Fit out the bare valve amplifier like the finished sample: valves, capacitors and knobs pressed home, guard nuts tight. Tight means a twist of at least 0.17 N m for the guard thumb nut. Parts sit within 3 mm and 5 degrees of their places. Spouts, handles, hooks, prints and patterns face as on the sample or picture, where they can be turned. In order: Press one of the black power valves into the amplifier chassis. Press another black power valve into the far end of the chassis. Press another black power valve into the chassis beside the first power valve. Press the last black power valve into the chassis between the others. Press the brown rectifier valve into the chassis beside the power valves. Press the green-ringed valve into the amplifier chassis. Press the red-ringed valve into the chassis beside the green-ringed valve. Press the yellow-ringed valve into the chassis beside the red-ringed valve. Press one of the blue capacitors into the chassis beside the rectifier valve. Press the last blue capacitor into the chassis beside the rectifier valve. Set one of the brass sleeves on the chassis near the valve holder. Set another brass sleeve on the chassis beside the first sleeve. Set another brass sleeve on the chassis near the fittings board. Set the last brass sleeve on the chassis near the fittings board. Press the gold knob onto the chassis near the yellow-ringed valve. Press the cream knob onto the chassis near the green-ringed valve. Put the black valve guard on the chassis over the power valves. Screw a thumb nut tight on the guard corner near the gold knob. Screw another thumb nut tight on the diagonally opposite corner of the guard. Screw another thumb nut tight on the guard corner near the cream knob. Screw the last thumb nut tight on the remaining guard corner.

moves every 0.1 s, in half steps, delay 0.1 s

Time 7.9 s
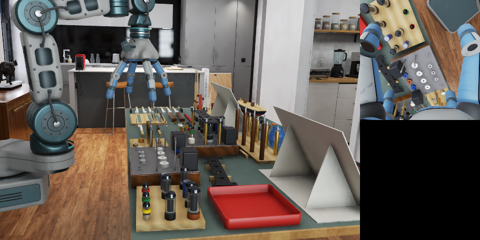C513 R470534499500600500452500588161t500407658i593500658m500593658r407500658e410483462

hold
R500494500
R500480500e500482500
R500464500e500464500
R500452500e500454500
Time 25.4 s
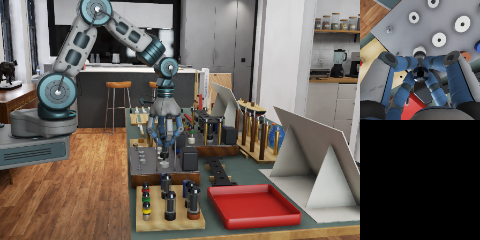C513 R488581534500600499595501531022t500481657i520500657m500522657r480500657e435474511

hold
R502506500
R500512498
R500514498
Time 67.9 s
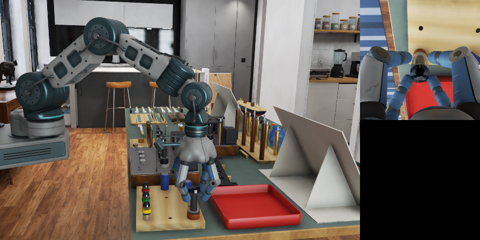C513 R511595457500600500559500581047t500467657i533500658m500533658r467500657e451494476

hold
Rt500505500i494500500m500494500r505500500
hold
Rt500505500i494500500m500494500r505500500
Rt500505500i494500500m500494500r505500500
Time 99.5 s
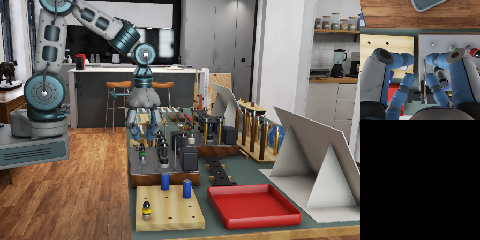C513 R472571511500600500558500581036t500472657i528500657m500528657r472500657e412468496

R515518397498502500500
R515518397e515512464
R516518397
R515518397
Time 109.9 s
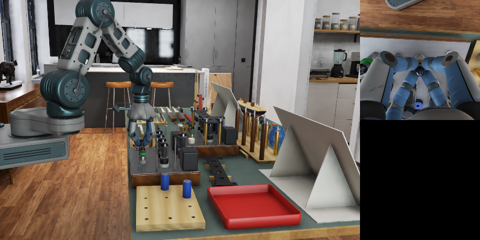C513 R464592565500600500554500584017t500482655i518500656m500518656r482500656e431474527

Rt500499500
Rr499500500
hold
Rt500498501i503500501m500503501r497500501
Rt500497501i504500501m500504501r496500501
Rt500496501m500504501r496500501
Rt500497501r497500501
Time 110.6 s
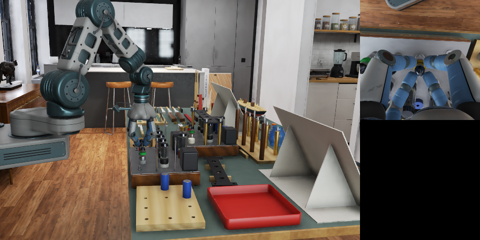C513 R464592565500600500554500584026t500478656i523500657m500522657r478500656e432474528

R500496500t500495501i505500501m500505501r494500501
R500474500t500495501
R502450499m500504500
R506438485i502500500
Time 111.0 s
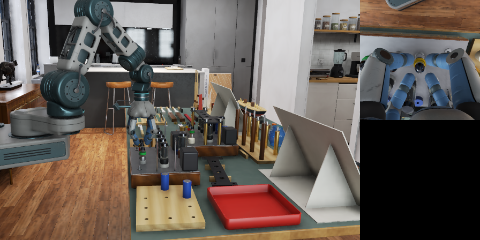C513 R464588565500600500554500584037t500472657i528500658m500527658r472500657e430473526

R514438468500502500500
R524448442
R533458422
R538466410498502500500
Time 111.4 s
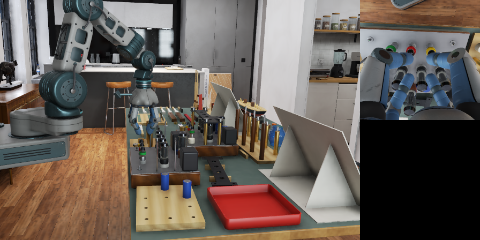C513 R468576556500600500555500584039t500471658i529500657m500529657r471500658e425470517

R538472408
R538476408500502502500
R539478406500502502500
R541480407498504500500
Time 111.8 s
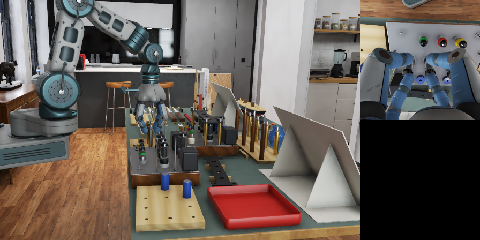C513 R476570537500600500556500583039t500471658i529500657m500529657r471500658e421469507

R538480408
R541488407e506508468
R539502406500502500500
R534526418
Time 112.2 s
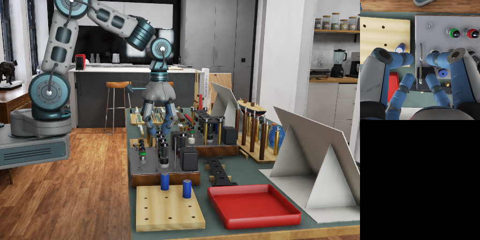C513 R485567517500600500557500582039t500471658i529500657m500529657r471500658e421469501

R528552433498502500500
R521576456
R512590474
R504582491
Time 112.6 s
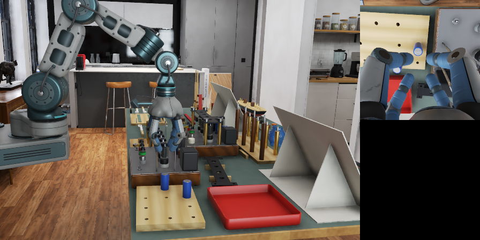C513 R490579504499600500558501582039t500471658i529500657m500529657r471500658e429473497

R500562500
R498532501
R500510502
hold
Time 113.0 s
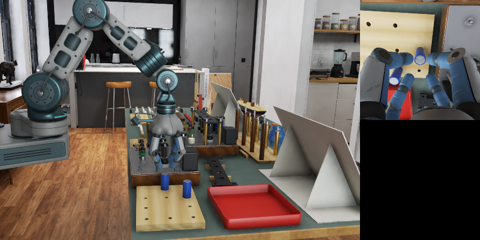C513 R490590503500600500558501582039t500471658i529500657m500529657r471500658e436477497

hold
hold
R498524500
R498548500
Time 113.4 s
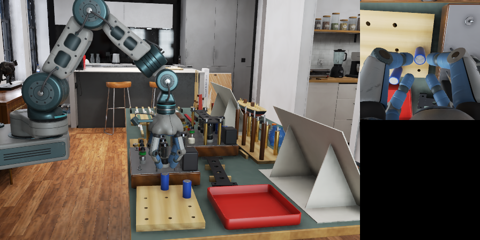C513 R490590503500600499558500582039t500471658i529500657m500529657r471500658e437477497

R498554500502502499500
R500544500
R499526498
hold
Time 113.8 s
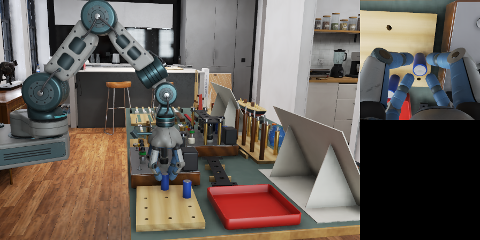C513 R490600503500600500559499581039t500471658i529500657m500529657r471500658e442480498

hold
hold
hold
Rt500505500i495500500m500495500r505500500
hold
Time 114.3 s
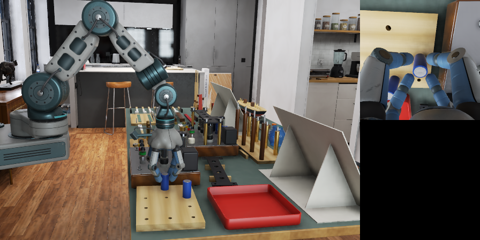C513 R490601503500600500559499581039t500471658i529500657m500529657r471500658e443481498

Rt500505500i495500500r505500500
Rt500505500i495500500m500495500r505500500
Rt500505500i495500500m500495500r505500500
Rt500505500i495500500m500495500r505500500
